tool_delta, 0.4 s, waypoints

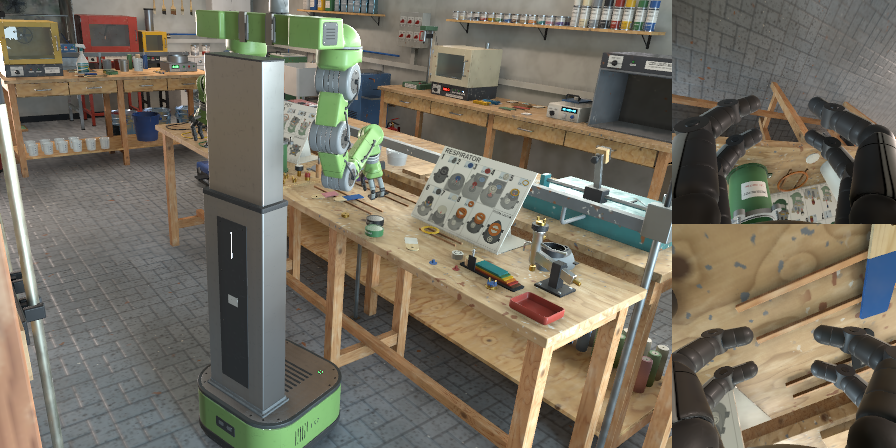R 174 683 2082, 11 97 24, -30 -20 93, 50, tips 18 -33 133, 18 33 132, -18 33 132, -18 -34 133. L -530 554 2314, -17 95 26, -80 -29 53, 44, tips 18 30 146, 18 -30 146, -18 -30 147, -18 30 146. Base. Camera 1574, 2 37 93, 100 -5 0

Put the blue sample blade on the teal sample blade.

R558620527490503474501t500500500i500500500m500500500r500500500 L499500500500500500501t500500500i500500500m500499500r500500500 B500500500
